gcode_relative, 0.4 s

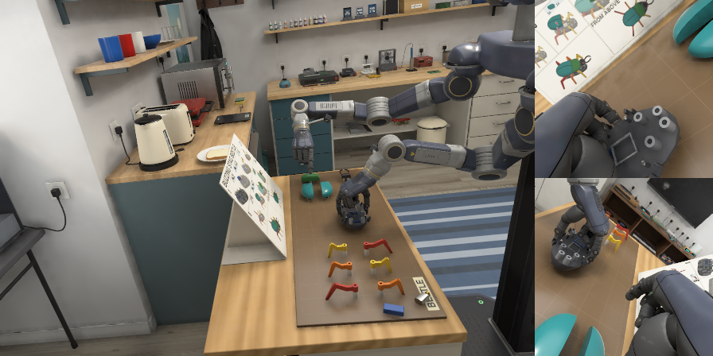R 597 -203 941, 0 25 -97, 0 97 25, 62, tips 15 -6 124, 15 99 125, 6 44 74, -10 40 66, -22 39 59. L 476 -16 863, 0 0 -100, -100 0 0, 45, tips 15 -7 124, 14 -89 125, 6 -45 62, -10 -43 56, -22 -42 51. Base. Camera 643 1006 1480, 8 -90 -42, -99 -4 -12

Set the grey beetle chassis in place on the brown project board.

T1 G91 G1 X0.0 Y0.0 Z0.0 A0.0 B0.0 C0.0 S62.2
T2 G91 G1 X-0.6 Y-0.4 Z-8.0 A1.7 B0.0 C-0.5 S30.0
